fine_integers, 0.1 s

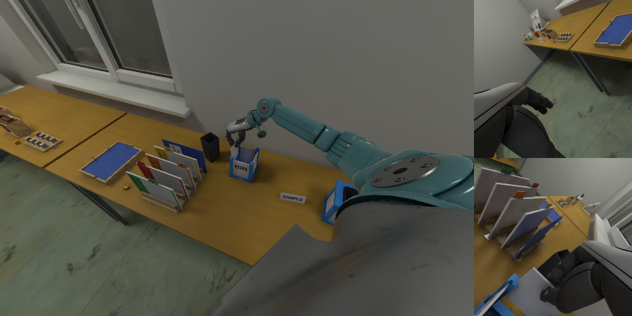R 545 -383 160, 6 4 -100, 83 56 8, 0, tips 16 40 124, 21 52 125, 4 52 125. L 438 374 273, 0 0 -100, -95 -31 0, 96, tips 15 12 123, 21 -106 124, 4 -106 125. Base. Head -39 47. Camera 119 -50 655, 53 -43 -73, -63 -78 0
54474,-38260,15979,14568,27414,1074,0,1560,4019,12354,2075,5241,12479,393,5192,12521,43758,37406,27268,-25420,18451,0,9600,1516,1196,12310,2121,-10564,12425,411,-10618,12530,0,0,0,-6803,8205

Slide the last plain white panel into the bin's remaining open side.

54486,-38269,13079,14524,27342,1045,0,2093,8023,9951,1906,2574,10909,524,3457,11444,43743,37401,27288,-25420,18451,0,9600,1515,1194,12311,2122,-10562,12426,412,-10615,12531,0,5,4,-6785,8207
